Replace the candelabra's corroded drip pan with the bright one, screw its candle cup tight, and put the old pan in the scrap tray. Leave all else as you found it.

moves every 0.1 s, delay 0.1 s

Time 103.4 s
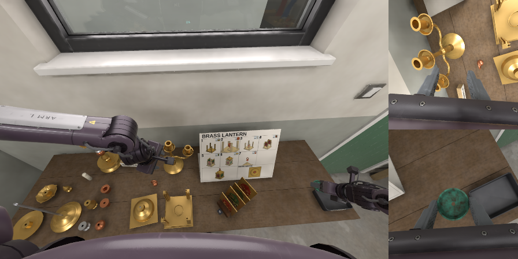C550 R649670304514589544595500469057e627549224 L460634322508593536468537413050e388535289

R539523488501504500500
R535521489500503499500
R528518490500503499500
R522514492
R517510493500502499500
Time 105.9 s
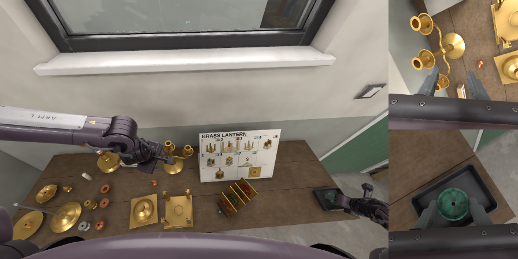C550 R676693296518589543592500462057e624569246 L460635322508593536468537413050e388535289

R498507499
R499503499
R499500499
hold
hold
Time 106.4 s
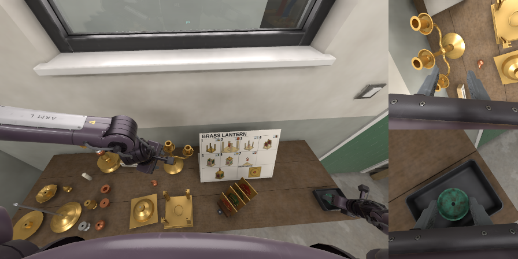C550 R676697296518589543592500462057e622573247 L460635322508593536468537413050e388535289

R499498499500500500515
hold
hold
R499499499
hold
hold
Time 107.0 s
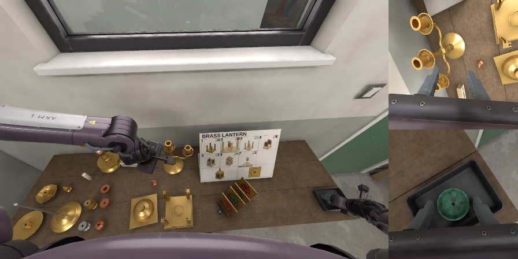C550 R676697296518589543592500462072e622573247 L460635322508593536468537413050e388535289

R499497499
R500488499
R500478499
R499470497
R497466495
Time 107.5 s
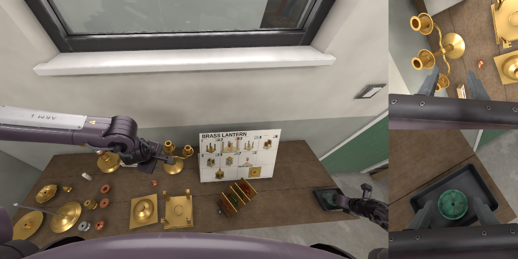C550 R677692296518589543592500461072e624568245 L460635322508593536468537413050e388535289

R495463490
R492461485
R491461481
R491463481
R493468483
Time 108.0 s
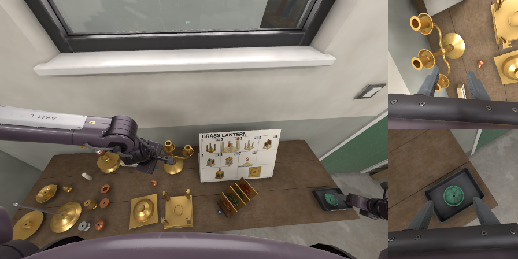C550 R674672290518589543592500461072e628550228 L460635322508593536468537413050e388535289

R494474487
R496485493
hold
R499499499
hold
